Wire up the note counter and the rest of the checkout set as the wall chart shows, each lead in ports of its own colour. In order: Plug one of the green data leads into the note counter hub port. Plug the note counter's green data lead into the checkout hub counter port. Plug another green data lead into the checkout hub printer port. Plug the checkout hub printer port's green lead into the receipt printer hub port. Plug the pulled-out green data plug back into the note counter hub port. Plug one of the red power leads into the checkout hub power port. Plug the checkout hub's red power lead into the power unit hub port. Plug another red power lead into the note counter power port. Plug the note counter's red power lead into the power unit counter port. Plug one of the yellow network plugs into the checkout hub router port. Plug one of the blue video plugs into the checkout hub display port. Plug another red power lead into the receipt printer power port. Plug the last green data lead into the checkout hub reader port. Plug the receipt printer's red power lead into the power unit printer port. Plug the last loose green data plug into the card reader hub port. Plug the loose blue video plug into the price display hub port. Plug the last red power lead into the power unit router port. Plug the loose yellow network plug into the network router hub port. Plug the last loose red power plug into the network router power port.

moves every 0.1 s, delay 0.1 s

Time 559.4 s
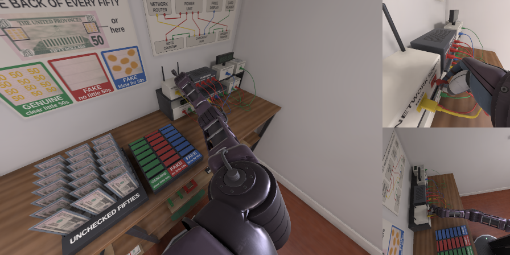C545 R491602432464580548581501558001t513531605i513550606m505538553r492536547l482535543e517580336 E448545

R498500499t503517494i503483494
Rt504519493i504481492
Rt504521491i504479490
Rt504522490i503476488
Ri500475488
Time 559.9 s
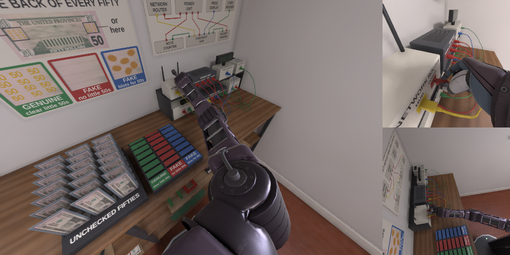C545 R491602432464580548581502558000t514532605i515550606m505538553r492536547l482535543e517580336 E448545

Ri503477489
hold
hold
hold
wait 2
R498501499t504529485i506471484
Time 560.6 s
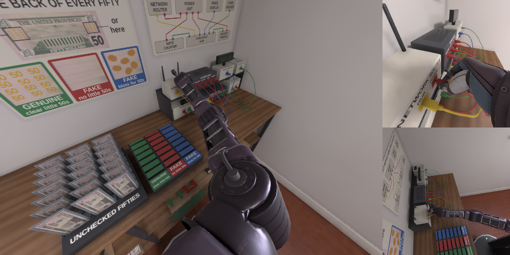C545 R490602432464580548581502558000t514531605i513550606m505538553r492536547l482535543e517580336 E448545

R496502500t505531484i507469483
R495501500
R494501501i507469482
R493501503
R493501504
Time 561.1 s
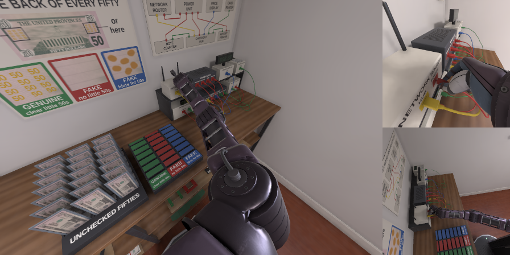C545 R489602432464580548582502558000t514532604i513550606m505538553r492536547l482535543e514579337 E448545

R493501504
R492501504
hold
hold
hold
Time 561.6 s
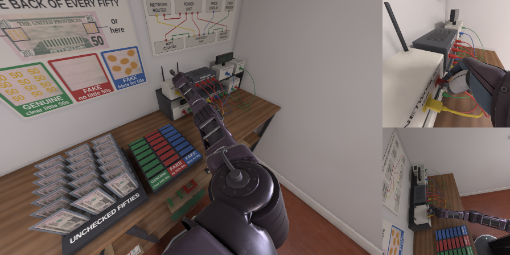C545 R488602433464580548582501558000t513532604i513550606m505538553r492536547l482535543e512578337 E448545

R497501499t503516493i503483493
R499500498t500499500i500499500
R501500497t500498500i500502500
R501499497t500495500i500503500
R502499497t500488500i500509499m500500502r500500501l500500501
R503497496t499485500i500513499m500499504r500497503l501498502
